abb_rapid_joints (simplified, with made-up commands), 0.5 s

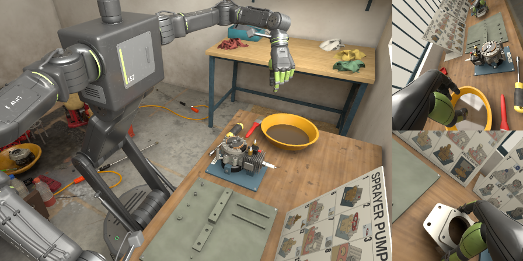R joints 85 75 -117 78 95 -23 4, 491 -513 844, -3 2 -100, 100 -1 -3, 95, tips 15 -8 124, 24 104 125, 6 100 125, -10 41 58, -21 40 52. L joints 97 65 -94 96 113 -61 -34, 493 272 1048, 0 1 -100, -50 86 1, 19, tips 15 -23 124, 15 -71 126, 6 -43 74, -10 -40 66, -21 -39 60. Torso joints 453. Base. Camera 647 -603 1476, -39 70 -60, 88 47 -2
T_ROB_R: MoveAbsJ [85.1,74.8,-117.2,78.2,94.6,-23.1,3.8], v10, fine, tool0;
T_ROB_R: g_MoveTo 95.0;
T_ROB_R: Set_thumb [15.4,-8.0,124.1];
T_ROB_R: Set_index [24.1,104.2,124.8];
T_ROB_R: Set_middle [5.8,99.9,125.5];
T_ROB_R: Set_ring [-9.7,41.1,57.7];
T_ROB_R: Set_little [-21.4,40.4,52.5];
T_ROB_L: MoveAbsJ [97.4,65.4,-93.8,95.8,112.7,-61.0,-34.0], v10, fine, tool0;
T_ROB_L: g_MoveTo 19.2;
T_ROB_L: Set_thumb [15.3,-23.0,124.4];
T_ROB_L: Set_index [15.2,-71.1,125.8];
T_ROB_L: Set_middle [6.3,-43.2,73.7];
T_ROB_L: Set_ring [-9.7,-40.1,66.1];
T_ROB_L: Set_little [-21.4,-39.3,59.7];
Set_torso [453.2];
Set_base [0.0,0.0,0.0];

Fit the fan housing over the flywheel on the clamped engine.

T_ROB_R: MoveAbsJ [87.9,76.6,-116.0,80.5,91.8,-27.0,6.2], v50, fine, tool0;
T_ROB_R: g_MoveTo 78.9;
T_ROB_R: Set_thumb [15.4,24.0,127.0];
T_ROB_R: Set_index [22.9,89.7,128.3];
T_ROB_R: Set_middle [6.0,82.3,125.2];
T_ROB_R: Set_ring [-10.6,42.8,55.5];
T_ROB_R: Set_little [-21.7,42.2,50.7];
T_ROB_L: MoveAbsJ [97.4,65.5,-93.7,96.0,112.7,-61.0,-33.9], v10, fine, tool0;
T_ROB_L: g_MoveTo 19.4;
T_ROB_L: Set_thumb [14.6,-22.5,124.4];
T_ROB_L: Set_index [15.1,-71.2,125.9];
T_ROB_L: Set_middle [6.3,-43.3,73.9];
T_ROB_L: Set_little [-20.8,-39.3,59.1];
Set_base [-0.1,0.2,0.0];
